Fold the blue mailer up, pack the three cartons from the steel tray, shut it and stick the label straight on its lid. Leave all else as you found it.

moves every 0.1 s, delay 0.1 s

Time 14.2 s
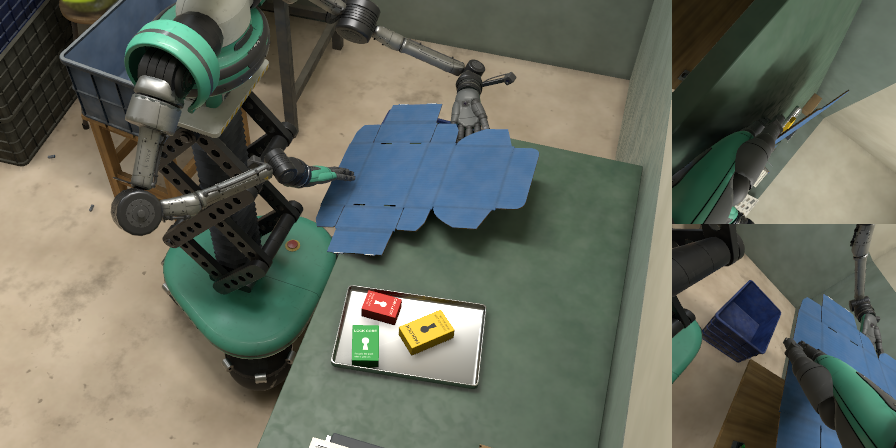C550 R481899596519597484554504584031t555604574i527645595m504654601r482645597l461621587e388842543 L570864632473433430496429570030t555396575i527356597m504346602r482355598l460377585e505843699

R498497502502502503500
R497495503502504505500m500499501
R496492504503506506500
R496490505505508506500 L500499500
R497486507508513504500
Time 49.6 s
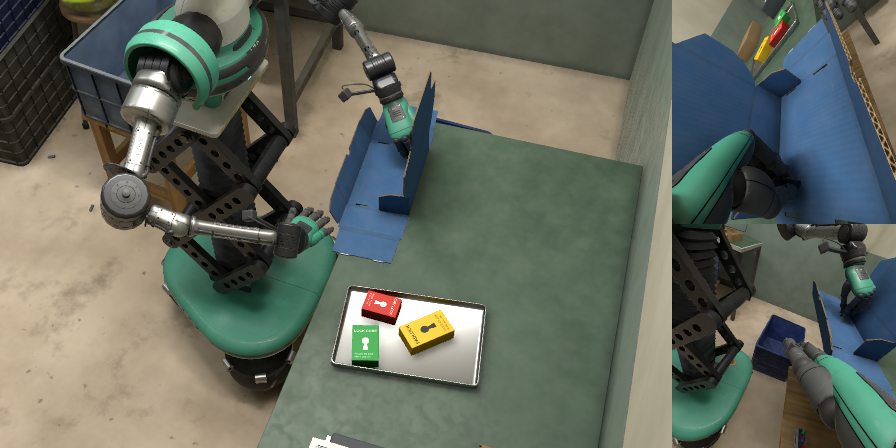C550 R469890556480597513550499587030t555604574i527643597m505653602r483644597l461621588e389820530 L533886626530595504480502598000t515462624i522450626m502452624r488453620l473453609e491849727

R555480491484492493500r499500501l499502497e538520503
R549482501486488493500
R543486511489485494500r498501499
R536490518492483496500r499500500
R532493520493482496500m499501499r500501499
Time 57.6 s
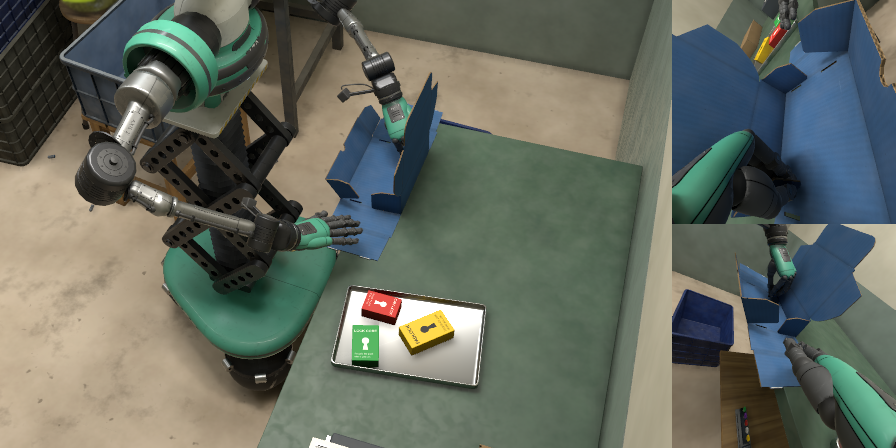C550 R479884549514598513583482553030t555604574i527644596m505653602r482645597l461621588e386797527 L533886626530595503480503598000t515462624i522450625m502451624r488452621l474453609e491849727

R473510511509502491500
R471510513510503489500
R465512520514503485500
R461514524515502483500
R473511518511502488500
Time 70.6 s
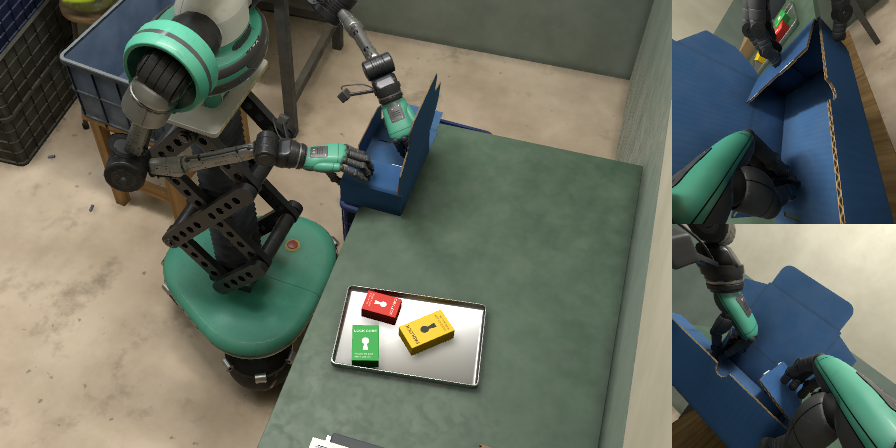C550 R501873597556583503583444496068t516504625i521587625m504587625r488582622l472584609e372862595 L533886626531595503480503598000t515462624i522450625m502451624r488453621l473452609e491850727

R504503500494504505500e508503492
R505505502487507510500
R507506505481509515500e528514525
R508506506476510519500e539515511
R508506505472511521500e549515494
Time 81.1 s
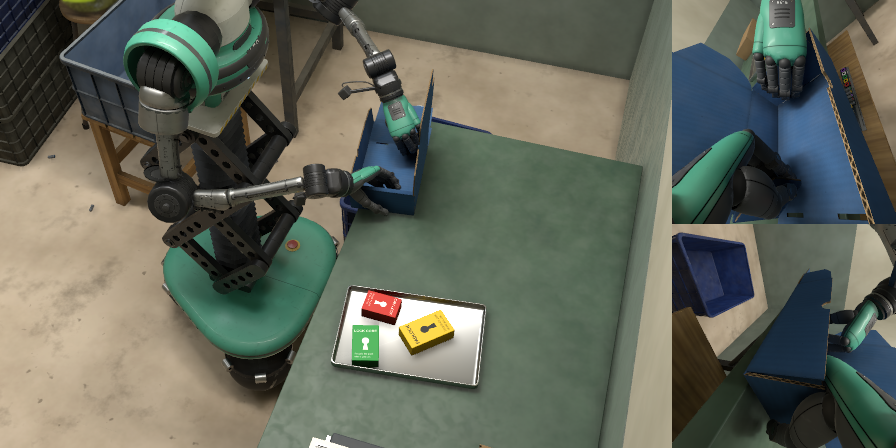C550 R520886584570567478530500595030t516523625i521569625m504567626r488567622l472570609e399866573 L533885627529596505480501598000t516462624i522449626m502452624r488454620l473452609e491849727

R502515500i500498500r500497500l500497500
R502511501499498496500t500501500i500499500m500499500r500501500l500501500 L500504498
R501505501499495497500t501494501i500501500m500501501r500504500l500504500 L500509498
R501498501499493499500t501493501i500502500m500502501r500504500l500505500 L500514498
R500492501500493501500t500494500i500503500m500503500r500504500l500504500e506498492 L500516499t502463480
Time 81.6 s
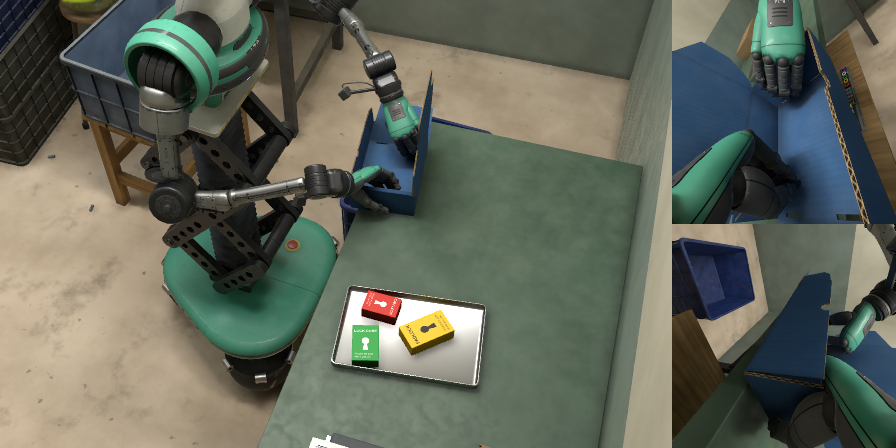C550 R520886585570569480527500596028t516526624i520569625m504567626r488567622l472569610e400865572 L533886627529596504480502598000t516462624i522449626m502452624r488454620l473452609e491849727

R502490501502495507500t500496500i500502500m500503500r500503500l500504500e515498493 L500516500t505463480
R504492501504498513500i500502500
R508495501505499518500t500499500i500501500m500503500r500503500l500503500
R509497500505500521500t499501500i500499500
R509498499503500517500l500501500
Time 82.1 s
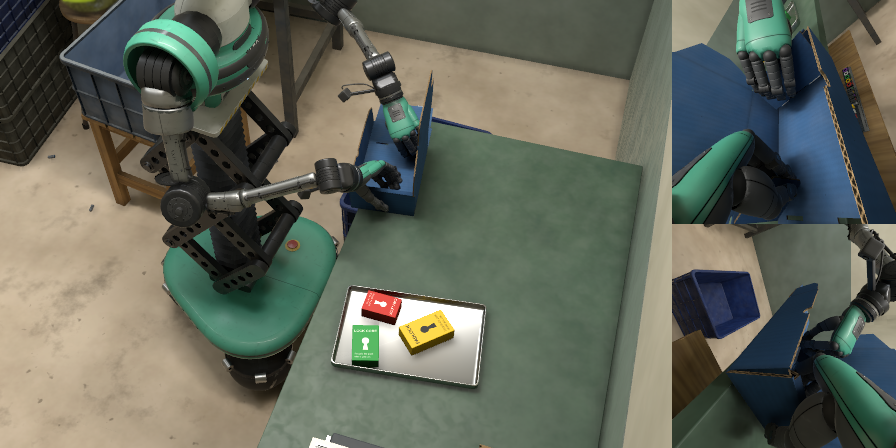C550 R520883586559580488520499598038t516520625i520573625m504571626r488571622l472574610e410863568 L533886626530595503480503598000t516462624i522449626m502453624r488455620l474453608e491849727

R509499497502500510500
R511501497501500504500
R513502497501500502500
R512502497
R509502497500500501500
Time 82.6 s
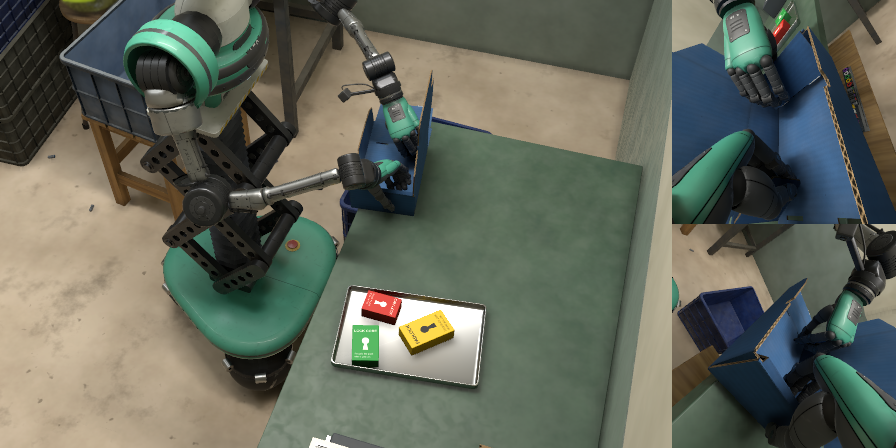C550 R524883585544589491520500598037t515520625i520572625m504572626r488573622l472575610e421861566 L533886626530595503480503598000t516462624i522449626m502453624r488455620l474453608e491849727

hold
R503501499
hold
hold
R501501498t500502499i501496500m500494499r500495500l500496500
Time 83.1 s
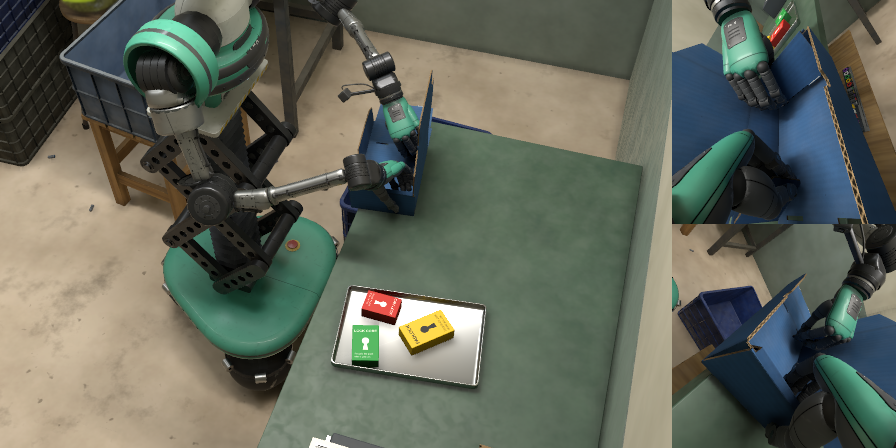C550 R526883585544589491520500598037t515520625i520572625m504573626r488573622l472575610e424860566 L533886626530595503480503598000t516462624i522449626m502453624r488455620l474453608e491849727

R500502497500500499500
R499503496500500497500t500501500i500496500m500494500r500495500l500496500
R499503495500500497500i500501500m500495500r500495500l500495500
R498503495499500497500t500499500i500501500m500496500r500495500l500495500
R499503495499500497500t500501500i500499500m500499500r500495500l500494500
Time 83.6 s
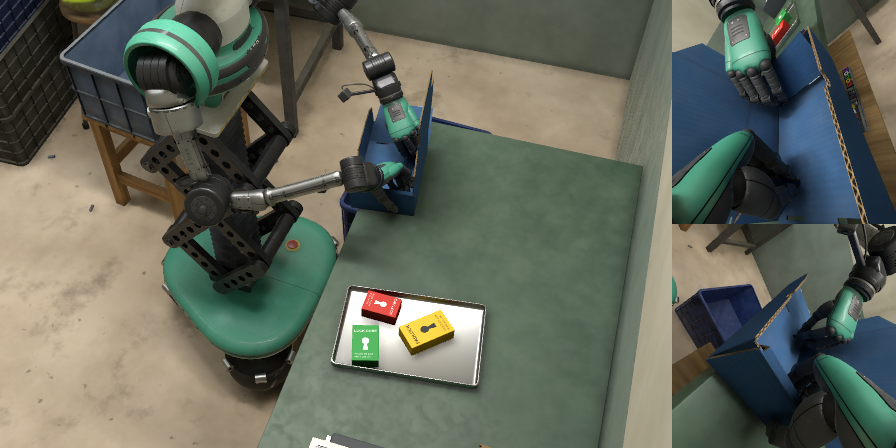C550 R525883584547588491520500598031t515521624i521569625m504566625r488567622l472570610e421861566 L533886626530595503480503598000t516462624i522449626m502453624r488455620l474453608e491849727

R500503496t501515497i500491498m500496498
R501502497500500499500t502529492i499484496m501492497
R501500498t504537485i499480493m501489495
R501499499t503526489i499486495m501492497
R501497502t503526488i500488496m500492498r500496500l500496500 L499513501
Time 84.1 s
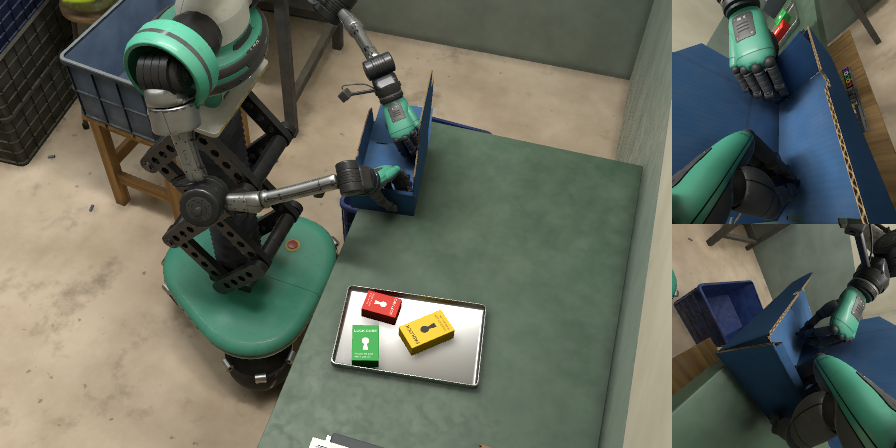C550 R524884582549586489520500598009t516535622i520559623m504559623r488562622l472564610e419861565 L533886626530595504480503598000t516462624i522449626m502453624r488455620l474453608e491849727

R502495504i500488496 L499510501
R502494504t503526488i500486496m500491498r500495500l500495500 L499503501
Rt503528487i499486495m500491497r500496500l500496500 L499498500
R502496503t503529486m500491497r500496500l500496500 L500497499
Rt504530485i499486494m500490496r500493498l501496500
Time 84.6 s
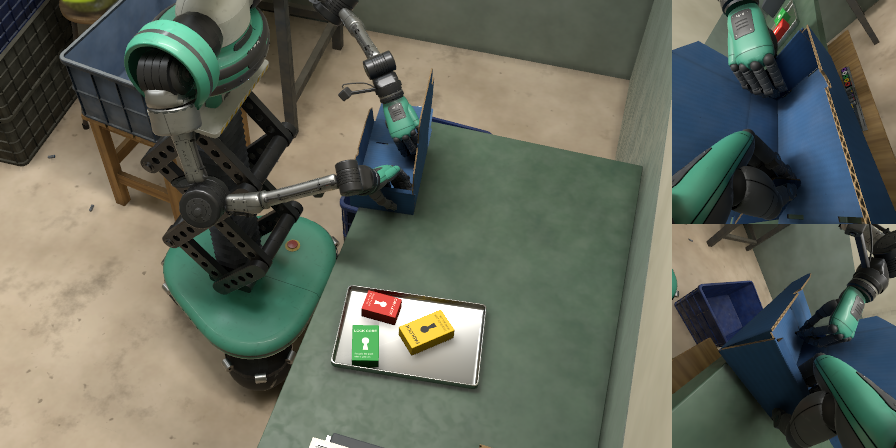C550 R524883582549586490520500598004t516538622i521556623m504556624r488557622l472559610e419861565 L533886626529596505480501598000t516462624i522449626m502452624r488455620l474453608e491849727

R500498503500501500500i500485494 L499499499500502500500
R499499503500502500500l501497499 L499499498500503500500
R496499503501506499500l500498499 L502499497500506500500
R494499503501509499500 L505499495500509500500t503463480l501501500
R493499502501509500500 L504499495500509500500
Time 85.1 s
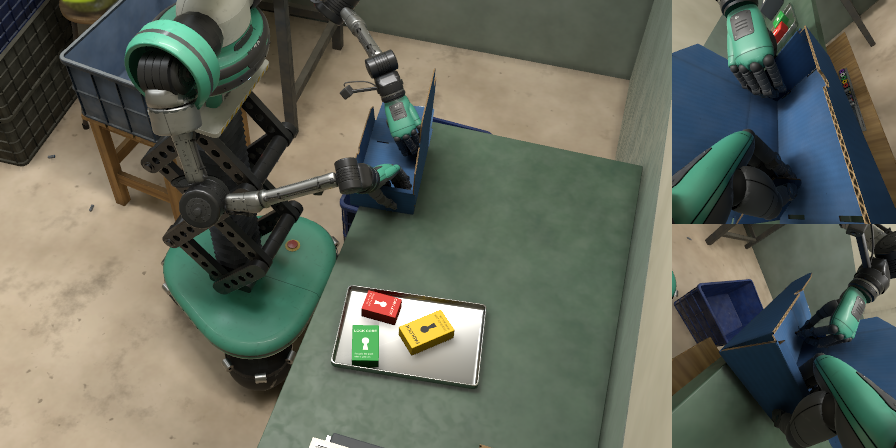C550 R524883582549586488523500597004t515537622i520555624m503555624r487555622l472555609e418861565 L534885626529596504483501599000t516462624i522449626m502453624r488455620l474452609e492848727

R495499502500507500500 L502500496500507500500
L501500498l499500500
Ri500487494r501494497l500499500
hold
L499499499
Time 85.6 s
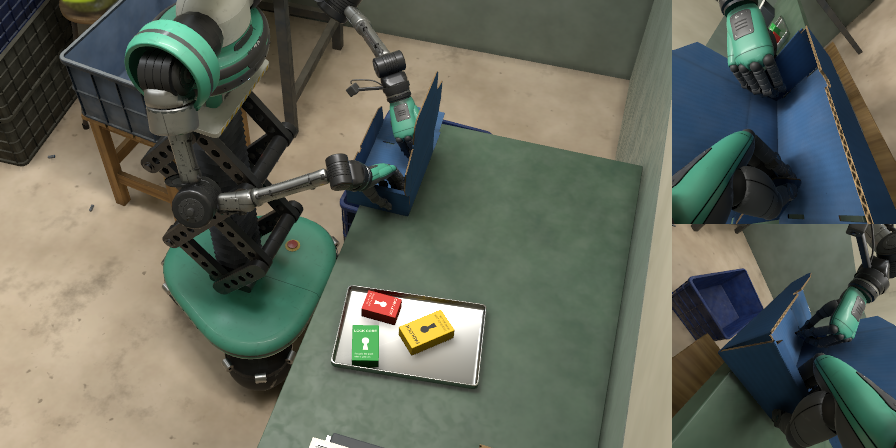C550 R521883582547586483532501595004t515537622i520555624m503555624r487555622l472555609e414862566 L536885625529596501492501600000t516462624i522449626m502453624r488455620l474453609e494847727

hold
R501499502500500496500t503525489i500490496m501493497r501495498l499500500
R501499502498500491500t503521491i500493497m501494497r501496498
R500501502496501485500t502519493i500495498m501495498e478507511
R500502502493501480500t502517494i499496498m501496498r501496498
R500502503493500479500t501515495i499497499r501497498
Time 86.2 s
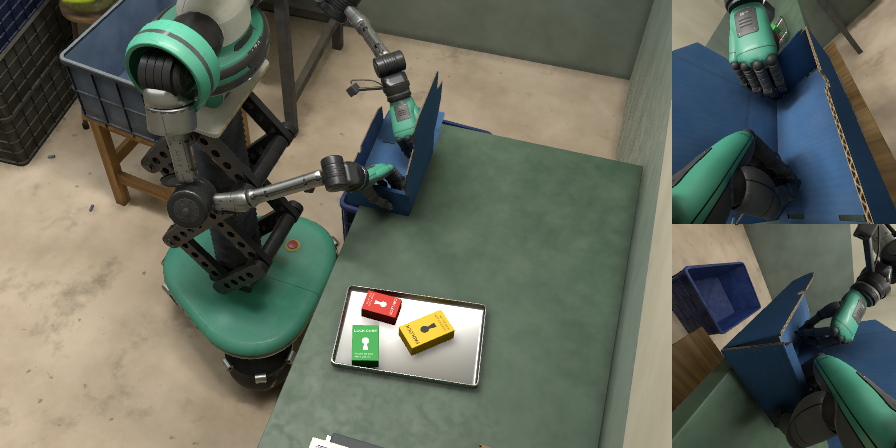C550 R522883582556581481532500595004t516536622i521555624m504555625r487555622l471556610e410863568 L536885625530596501492501600000t516462624i522449626m502453624r488455620l474453609e494847727

R500501503494500483500t501514495m500496498l501500500
R501503502497500490500i500498500r500498499l502499500
R501507502m500497499r500499499
R501511502
R500514502500500499500t501514496
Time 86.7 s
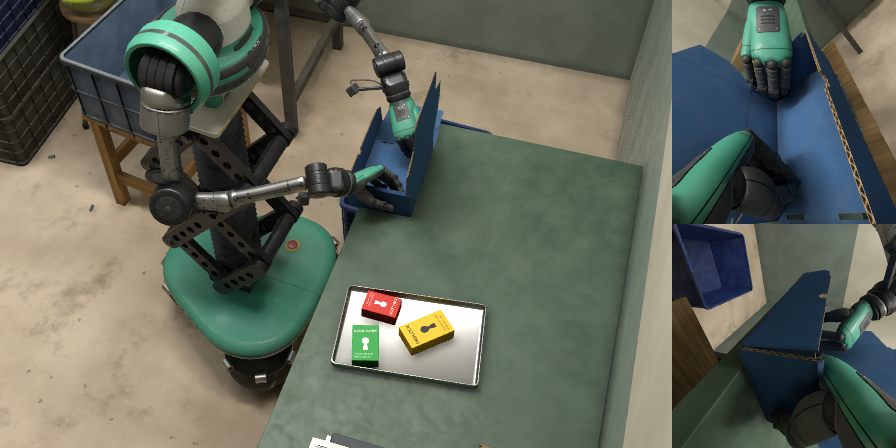C550 R523884582572565475532500595005t516536623i521555624m504556625r488555621l472555610e400865571 L536885625530595501492501600000t516462624i522449626m502453624r488455620l474453609e494847727

R500517502t501512496i500499499
R500517502t502513496i500496498r500499500
hold
R501516501
hold
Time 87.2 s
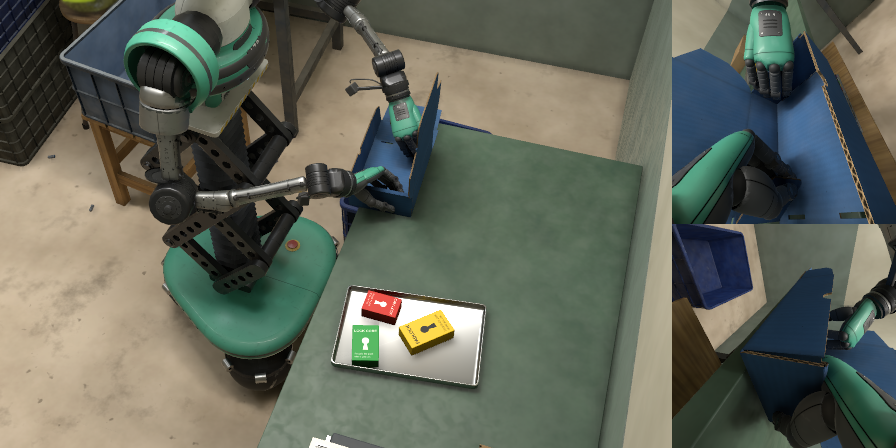C550 R523885582571566475533500594005t513535623i521555624m504555625r488556621l472555610e401865571 L535885625530596501492501600000t516462624i522449626m502453624r488455620l474453609e494847727

Rt504513496
hold
Rt503510497i500498499m500498499
R501516502t501503499i500499500m500499500
R501518502t500499500i500501500m500501500r500501500l500501500e494502507
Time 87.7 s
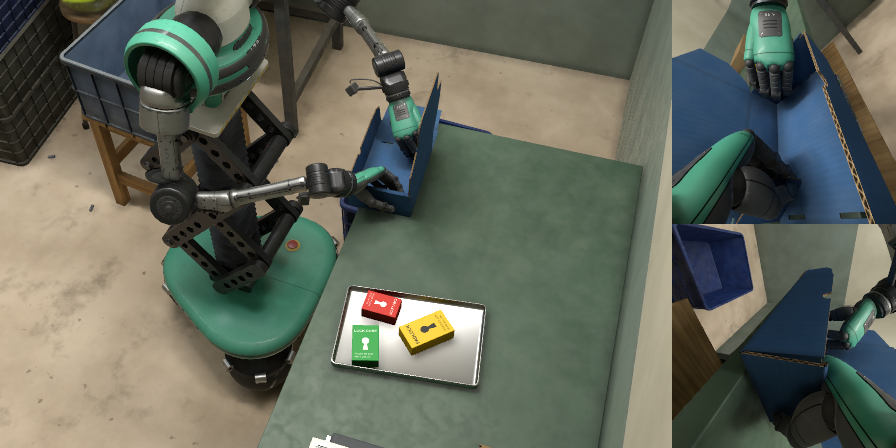C550 R522885582571566475533500594005t512535623i521555623m504555625r488556621l472555610e401865571 L535885625530596501492501600000t516462624i522449626m502453624r488455620l474453609e494847727

R501518502i500502500m500502500r500502500l500502500
R501518501t501499500i500503500m500503500r500503500l500503500
Ri500503500m500503500r500503500l500503500
R501516500t502497500i500507501m500507500r500508500l500507500
Rt503495500i500507501m500509500r500509500l501509500
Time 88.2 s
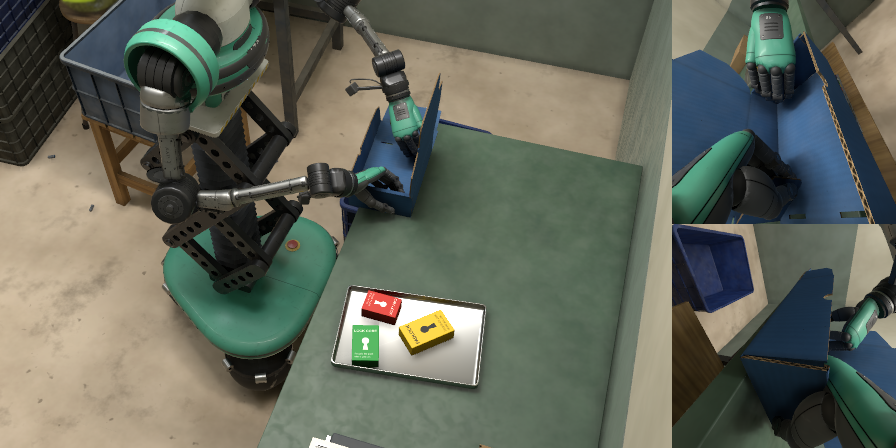C550 R522886583570568475533500594013t511530624i521557623m504558625r488558621l473558610e401865572 L535885625529596501492501600000t516462624i522449626m502453624r488455620l474453609e494847727

Rt504495500i500507501 Lt502463480
Rt504495501i500505501r500504500l500507500
Ri500506502
Ri500506502
Ri501506502
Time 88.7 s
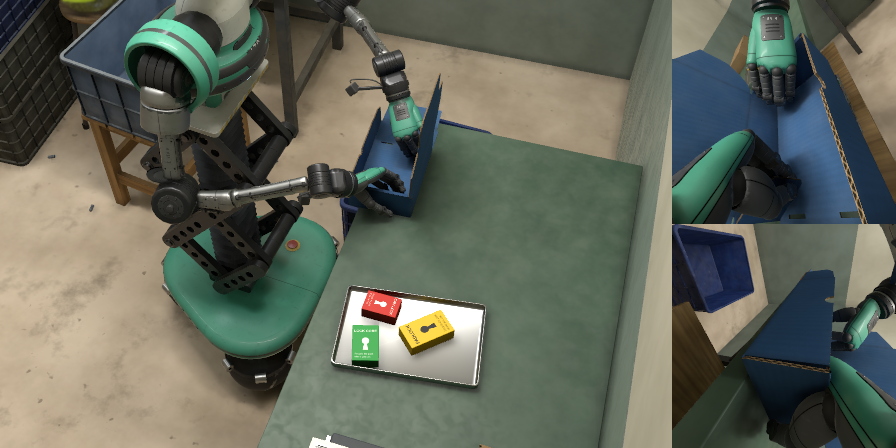C550 R523887583570567475533500594027t516523624i521564624m504567625r488567621l473569610e401865572 L535885625529596501492501600000t516462624i522449626m502453624r488455620l474453609e494847727

Rt500501500i501506502
R501512499t500494500i501514501m500507501r500506500l500507499 Lt500480492i498513495m502504498
R501508499t500487499i501522500m500512500r500512500l500512499 Lt500499500i500501500m500501500r500501500
R501505500t500486499i501523499m500511500 L501500500501502501500t500501500i500499500m500499500r500499500l500499500
R501503500t499492500i501518499l500506500 L501500506501505501500t500501499i500499500m499498499r500498500l500498500
R500502499t499501500i501507499 L501499513501508502500t500501499i500497500m499497499r500496500l500497500
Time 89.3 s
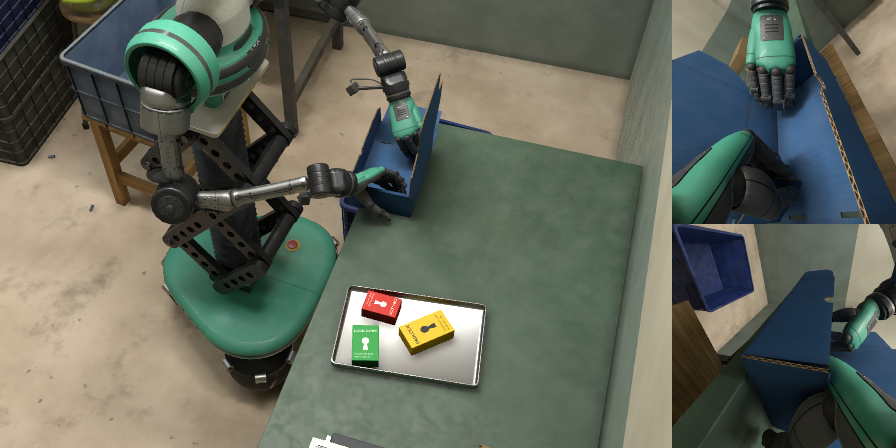C550 R523886583570567475533500594056t516511624i521586625m504578625r488579621l473581609e401865572 L535885625529596501494500600000t517465625i522449626m502452624r488455620l474453609e494847727

Ri500494500 L501499518501510502500t500501499i501492502m499497500r500496500l500497500
R500502500t499504500i499490501 L500495516501509502500t499506500i500485500m499490501r499487501l498487501
Ri499491501 L497490510t499512500i500482500m500485502r499481502l498485501
R500495500500499499500 L494479503500502501500t499514500i499486499m500486501r499478501l499482500
R498483500501499502500 L491466500t499508500i500492499m502490500r500488500l500489500
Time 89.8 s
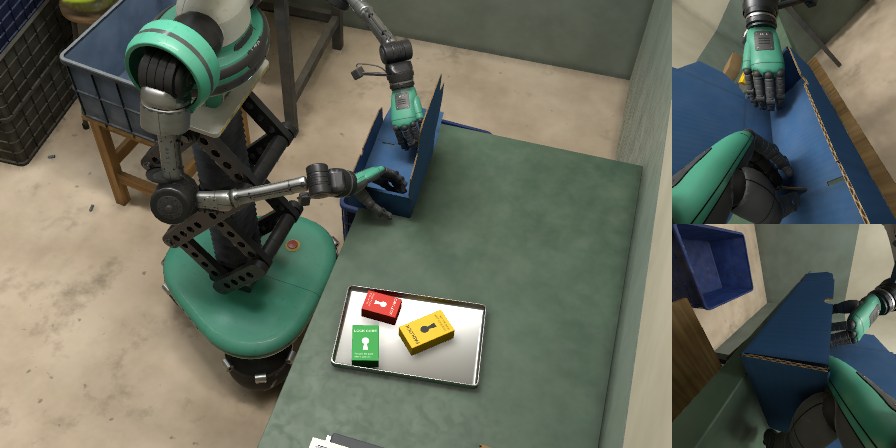C550 R523886583572565475533500594051t515514624i521580625m504579625r488580621l472582609e400865572 L534882632526596499506500600023t515474624i521435626m501438625r487438621l472438610e495842733

R497468500503499505500 L491460500t500502500m502495500r500496500l500492500
R496457500504499509500e520496489 L490463501t500498500
R496458502505500514500 L489473508500501502500t500497500
R498468506507501518500 L487485519499504507500t500496500
R500479511509501524500 L486494536498507513500
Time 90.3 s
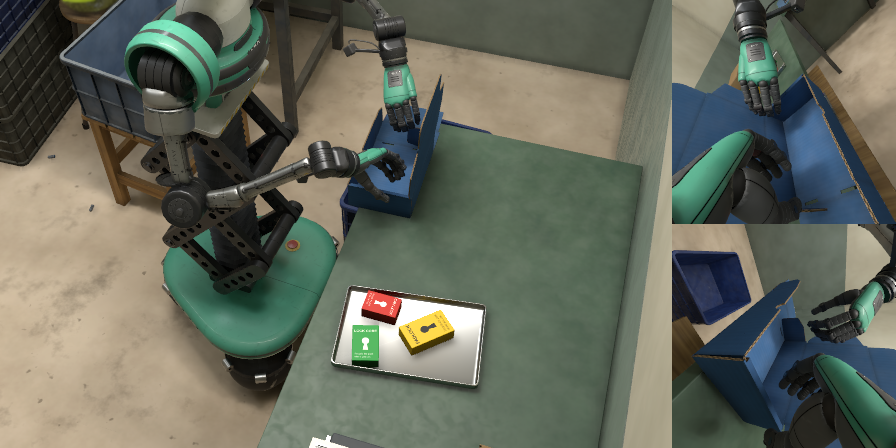C550 R521870584561577480531500595050t515514624i521579625m504579625r488580621l472582609e408864568 L529866633525597498508500600032t515478624i521430625m503431625r487430622l472428609e498837735

R503485516511502529500 L486498550497510518500
R506490520512503531500 L487498557497511521500
R507497521511503529500 L489499555497511521500
R506508520510503525500 L492499543497509517500
R506519517508503520500e522492506 L496500526498506511500
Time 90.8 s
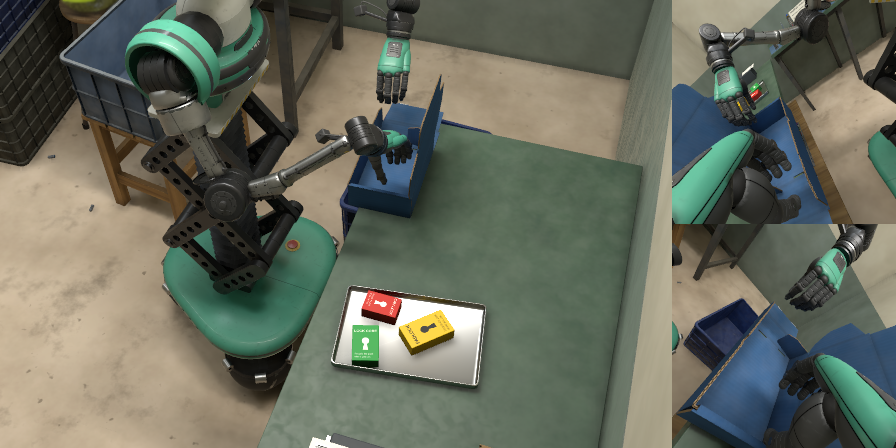C550 R521866593517598494535500594050t515514624i521579625m504579625r488580621l472582609e433857567 L521864657494599490523511597030t515475624i521430625m504431625r487430622l472428609e489824754

R505529513506502513500e509496501 L498500511
R503534507503501506500 L499500503500501502500
R501536503
R500537502 L500500500
R500534501
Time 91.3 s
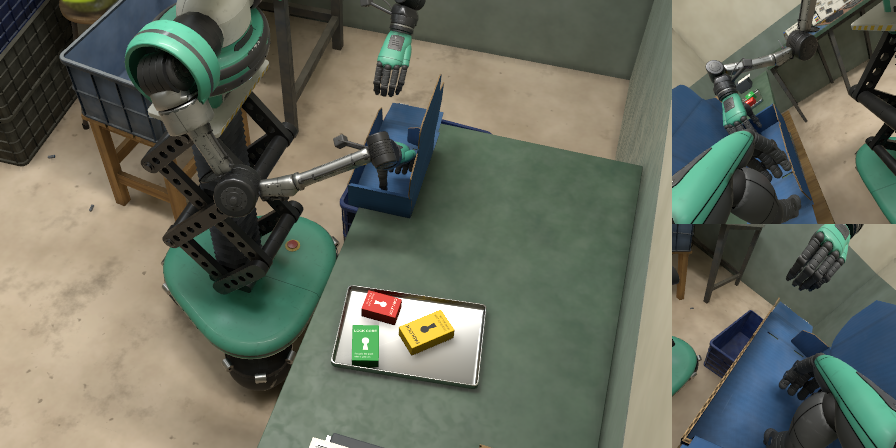C550 R522881598500600500538500593050t515514624i521579625m504579625r488580621l472582609e437856569 L519864662486598489526514595030t515475624i521430625m504431625r487430622l472428609e487821757

R500527501
R500516500
hold
R499513499
Rt500502501
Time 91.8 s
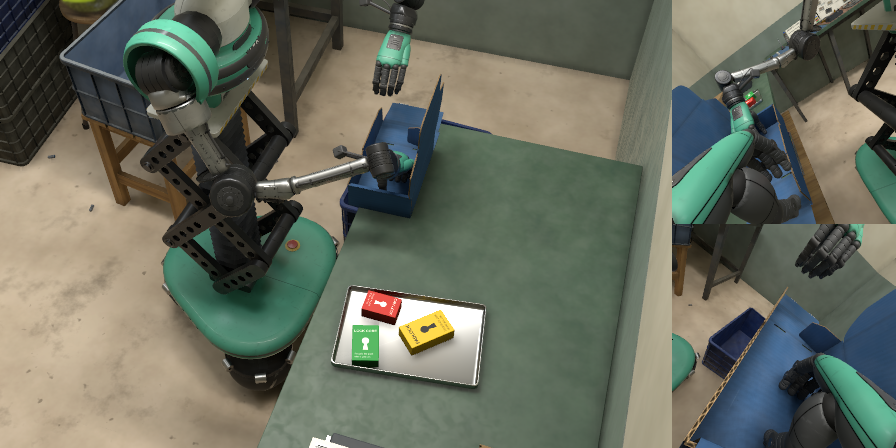C550 R522887598501600501538499593051t515513624i521578625m504579625r488580621l472582609e435857570 L519864662487598489526514595030t515475624i521430625m504431625r487430622l472428609e487821757

Ri500502501m500501501
hold
Ri500503501
Rt500503500 L503501499
hold
Ri500504500m500502500 L503501499
Rt501503500
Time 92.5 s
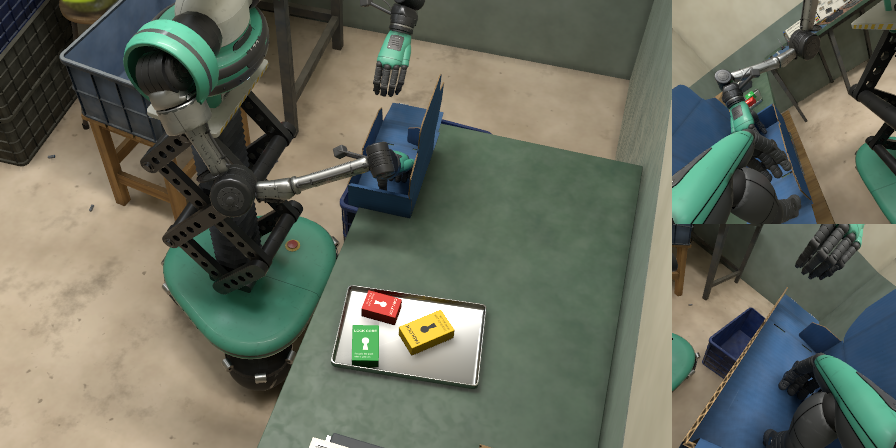C550 R522887598501600501538499593050t515513625i521578625m504579625r488580621l472582609e435857570 L519864662487598489526514595030t515475624i521430625m504431625r487430622l472428609e487821756

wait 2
Rt501503500i500504501 Lt504498501i500496501m500499500
Lt528485498i501477500m500487504r500495501l500499500
Rm500501501 Lt547465485i503453492m500462503r499475502l497492499
Lt547448468i504442480m501433489r497447492l492472494
Lt521440456i504454476m501433475r496436478l489458483
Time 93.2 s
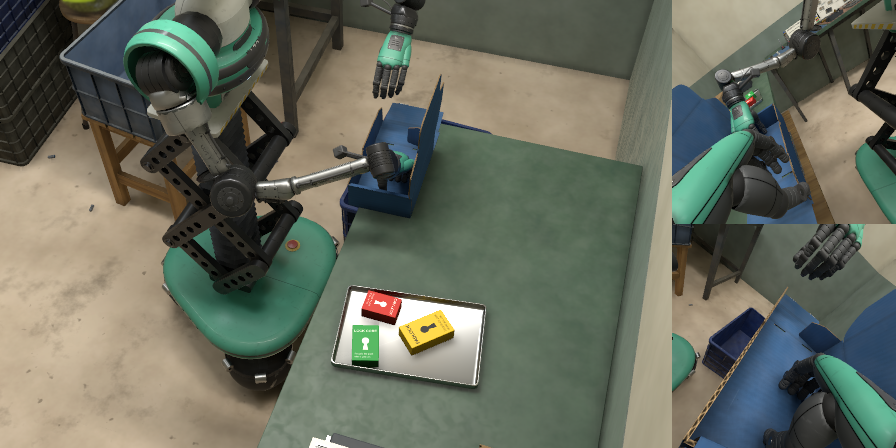C550 R522887598501600501538499593051t515514624i521579625m504580625r488580621l472582609e435857570 L519864662487598489526514595036t542463623i522407625m503416629r487423623l472426609e487821756

Rt500504500i500505501 Lt494451462i502475482r497455479l492464481
Lt487472479i501490491m500482485r499480486l496478483
Lt491489492i501493493m500493493r499492491l498490490
Ri500505500 Lt494497499r499495494l499494494
L498507509502498501500t496498499l499497497
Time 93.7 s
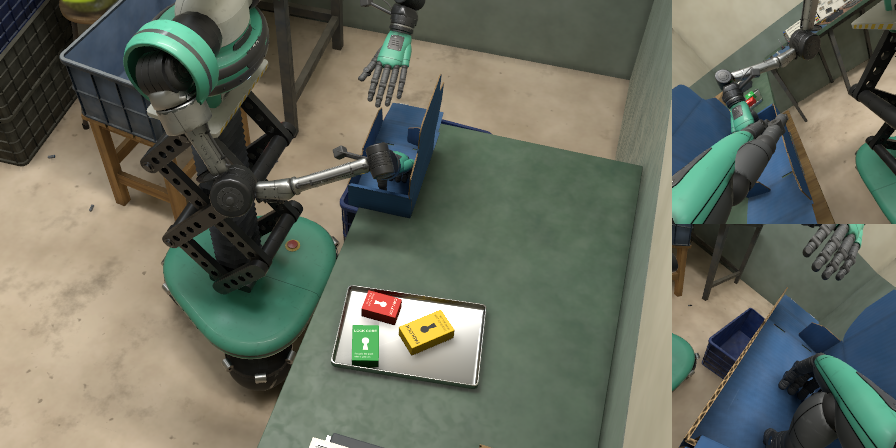C550 R522887598502600501538498593050t515514624i521579626m504580626r488580621l472582609e435857570 L519864662487598489526514595029t559398575i526360600m504349604r483359602l461380588e487821756

L492518525505495502500t499499500
Ri500505500 L486529542508493504500t499499500
L482536553510491505500
Rm500499500 L481539555511490505500e497418506
L485534545510492503500
